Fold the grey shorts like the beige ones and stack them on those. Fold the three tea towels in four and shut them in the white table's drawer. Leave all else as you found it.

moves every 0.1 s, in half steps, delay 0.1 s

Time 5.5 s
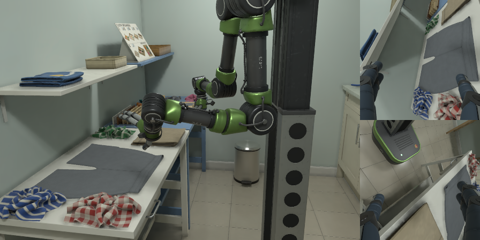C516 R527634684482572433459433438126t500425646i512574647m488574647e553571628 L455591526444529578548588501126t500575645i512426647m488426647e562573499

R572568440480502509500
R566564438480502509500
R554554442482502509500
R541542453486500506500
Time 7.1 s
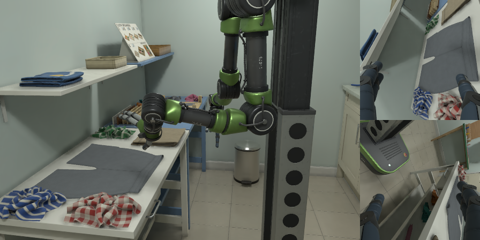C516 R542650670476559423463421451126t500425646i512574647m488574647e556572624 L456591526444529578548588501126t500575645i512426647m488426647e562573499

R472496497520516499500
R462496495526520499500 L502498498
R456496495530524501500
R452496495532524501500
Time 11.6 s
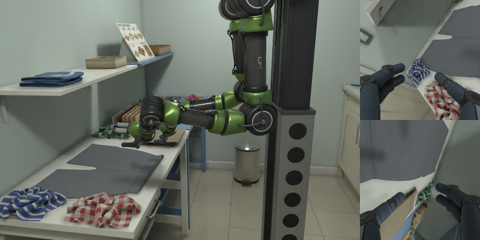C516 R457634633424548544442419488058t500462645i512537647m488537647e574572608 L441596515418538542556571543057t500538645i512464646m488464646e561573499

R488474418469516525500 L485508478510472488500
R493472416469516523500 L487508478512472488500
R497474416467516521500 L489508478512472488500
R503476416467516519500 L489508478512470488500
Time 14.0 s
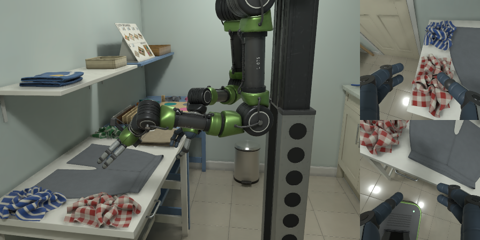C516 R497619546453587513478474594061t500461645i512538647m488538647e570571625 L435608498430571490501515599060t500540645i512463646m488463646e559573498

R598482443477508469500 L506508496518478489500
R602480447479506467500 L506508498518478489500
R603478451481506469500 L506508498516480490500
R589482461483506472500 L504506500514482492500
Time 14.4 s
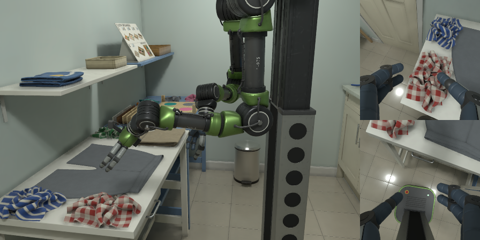C516 R514616536470595503479491597061t500461645i512538647m488538647e568571627 L436609497436576488488505599060t500540645i512463646m488463646e559573498

R569484472487504476500 L504504500510486494500
R542490485
R522496493 L504500500504496498500
hold
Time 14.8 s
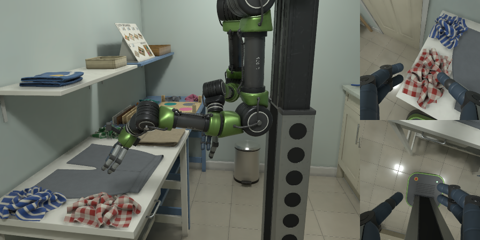C516 R525614531482598497481499598061t500461645i512538647m488538647e567571628 L436610497440579488481501598060t500540645i512463646m488463646e558573498

hold
hold
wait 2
L500498502
R502500502 L500498504
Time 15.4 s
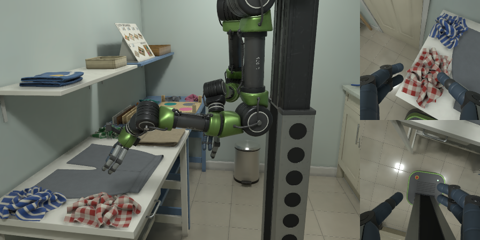C516 R526614531482598497481500598061t500461645i512538647m488538647e567571628 L436610497440579488481500598060t500540645i512463646m488463646e558573498

hold
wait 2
R502500500
R502508500e500508500 L502506500e502508500
R502522500e500524500 L502522500e502522500
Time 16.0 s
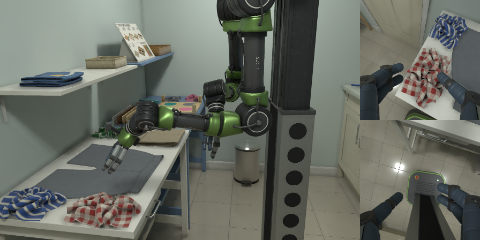C516 R526614531482598497481500598061t500461645i512538647m488538647e567571628 L436610497440579488481500598060t500540645i512463646m488463646e558574498

R502540500e500540500 L502540500e502540500
R502556500e500550500 L502556500e502550500
R502562502e500554502 L502562500e502554500
R502562502e502554502 L502562500e502554500
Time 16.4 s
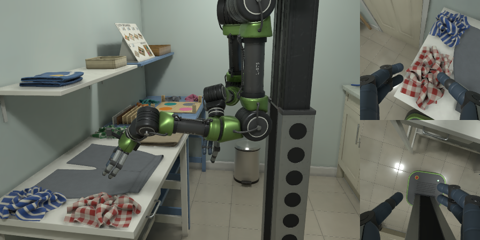C516 R526621531482598497481500598061t500461645i512538647m488538647e567578628 L436618497440579488481500598060t500540645i512463646m488463646e558581498

R502558502e500554500 L502558500e502554500
R502554500e500554500 L502554500e502554500
R502550500e500554500 L502550500e502554500
R502552500e500554500 L502550500e502554500
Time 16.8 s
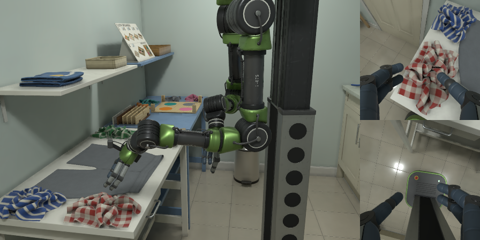C516 R526631531483598497481500598061t500461645i512538647m488538647e567587629 L436628497440579488481500598060t500540645i512463646m488463646e558590498

R502548500e500554498 L502546500e502554500
R502536500e500550498 L502534502e500550500
hold
hold
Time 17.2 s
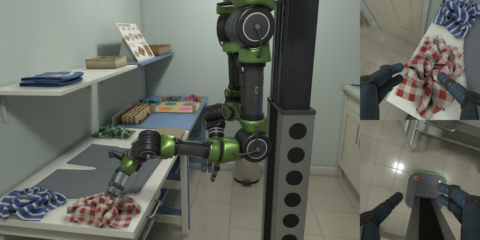C516 R526639531482598497481500598061t500461645i512538647m488538647e567596628 L436635497440579488481500598060t500540645i512463646m488463646e558598498

L502500500
hold
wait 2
B501500499
B507502495
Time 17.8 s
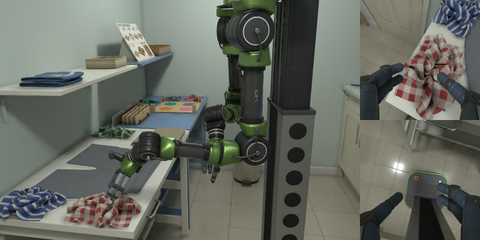C516 R526639531482598497481500598061t500461645i512538647m488538647e567596628 L436636497440579488481500598060t500540645i512463646m488463646e558599498

B517505487
B528508479
L492504498500500500500 B538510472
B547511466
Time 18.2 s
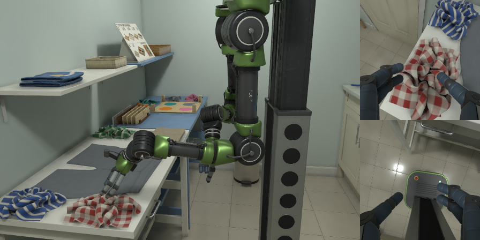C516 R518639532482598498485500599061t500461645i512538647m488538647e561596626 L426635502439579491485500599060t500540645i512463646m488463646e544599496

L494504500 B554513461
B558514457
B560514455
B561514455
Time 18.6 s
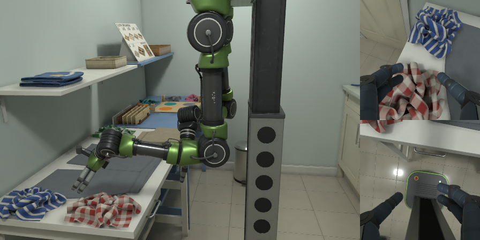C516 R491639534482598500498500600061t500461645i512538647m488538647e545596623 L396636516439579499497500600060t500540645i512463646m488463646e513599497

B560514456
B556513458
B550512462
B543511468
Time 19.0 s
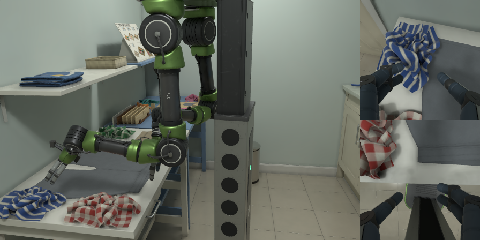C516 R463639541483598502510500599061t500461645i512538647m488538647e530596623 L367636535439579506510500599060t500540645i512463646m488463646e482599501

B534509475
B524506482
B513504490
hold
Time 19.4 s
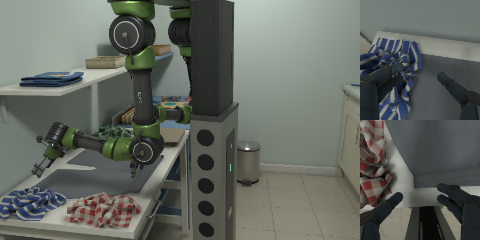C516 R449639547483598503517500598061t500461645i512538647m488538647e523596623 L353636547440579511517500599060t500540645i512463646m488463646e468599504

hold
hold
hold
hold
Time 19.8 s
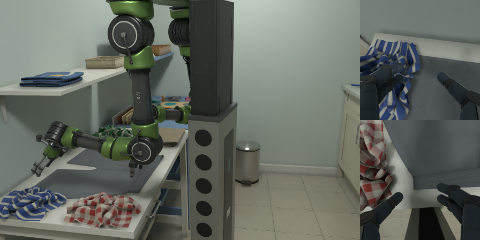C516 R450639546482598503517500598061t500461645i512538647m488538647e523596623 L354635547440579511517500599060t500540645i512463646m488463646e468599504

R498504500t500502500i500498500m500498500 L494508506498500494500t500497500i500501500m500501500
R500508500500500502500t500505500i500496500m500496500 L494516512498500486500t500495500i500503500m500503500
R502514500t500502500i500498500m500498500 L493526520495500478500t500498500i500501500m500501500
R502520500500500504500t500507499i500494499m500494499 L489534528495502470500t500494499i500505500m500505500
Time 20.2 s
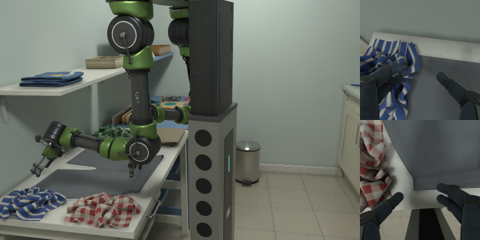C516 R449640547482598503517500598056t500463645i512536647m488536647e523596623 L353637548443582510517500599055t500537645i512464646m488464646e464599505

R500524500500502504500t500499500i500501500m500501500 L485540532493502466500t500501500i500500501m500500501
R498524500500502504500i500501500m500501500 L483544535493502464500i500499500m500499500
R496524500500502504500 L483544535493502462500i500498500m500498500
R498526500500500504500 L483544535493502462500
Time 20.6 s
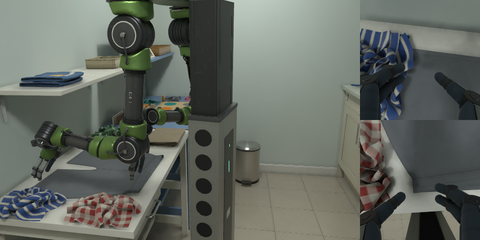C516 R449644547480598504518500598055t500464645i512535646m488535646e523596624 L350645554460592507518500598055t500536645i512465647m488465647e450598509

R498526500500500504500 L483542533495500464500
R498528500500500504500 L485542530493500464500
R498530500500500506500 L487542526493500464500
R496532500502500506500 L487540524493500464500
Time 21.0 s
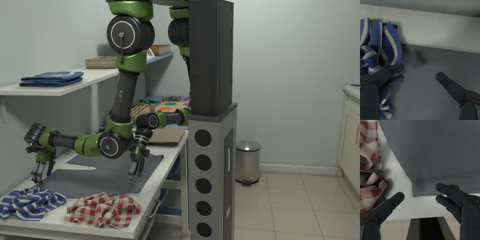C516 R448649547478597504519500598056t500463645i512536646m488536646e523595624 L348653559481598503518500598056t500537645i512464647m488464647e435594514

R496528500502500506500 L489534518495500468500
R496522498 L492524514497500476500
L496512508498500486500
L500504504
